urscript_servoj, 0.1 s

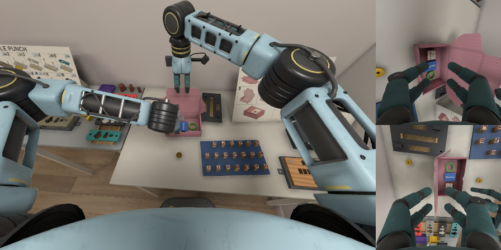R joints 98 0 -88 53 95 -96 -127, 546 21 218, 0 0 -100, -100 -1 0, 24, tips 19 -20 131, 19 20 130, -19 20 131, -19 -20 131. L joints 94 32 -104 128 51 -85 -78, 442 61 135, 57 1 -82, 82 1 57, 34, tips 19 25 131, 19 -25 131, -19 -25 131, -19 26 131. Torso joints 678. Base. Head 0 56. Camera 125 1 566, 56 0 -83, 0 -100 0
servoj([1.7039, -0.0085, -1.5299, 0.9204, 1.6495, -1.6794, -2.2170]) # right
rq_move(201) # right
set_thumb([0.019, -0.020, 0.131]) # right
set_index([0.019, 0.020, 0.130]) # right
set_middle([-0.019, 0.020, 0.131]) # right
set_ring([-0.019, -0.020, 0.131]) # right
servoj([1.6467, 0.5587, -1.8134, 2.2377, 0.8873, -1.4768, -1.3562]) # left
rq_move(177) # left
set_thumb([0.019, 0.025, 0.131]) # left
set_index([0.019, -0.025, 0.131]) # left
set_middle([-0.019, -0.025, 0.131]) # left
set_ring([-0.019, 0.026, 0.131]) # left
set_torso([0.678])
set_base([0.000, 0.000, 0.0000])
set_head([-0.0010, 0.9757])

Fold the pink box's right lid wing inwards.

servoj([1.6242, 0.0019, -1.5568, 0.9464, 1.6056, -1.6132, -2.2047]) # right
rq_move(210) # right
set_thumb([0.019, -0.018, 0.130]) # right
set_index([0.019, 0.018, 0.130]) # right
set_middle([-0.019, 0.018, 0.130]) # right
set_ring([-0.019, -0.018, 0.130]) # right
rq_move(190) # left
set_thumb([0.019, 0.023, 0.130]) # left
set_index([0.019, -0.022, 0.130]) # left
set_middle([-0.019, -0.022, 0.130]) # left
set_ring([-0.019, 0.023, 0.130]) # left
set_head([-0.0010, 0.9738])
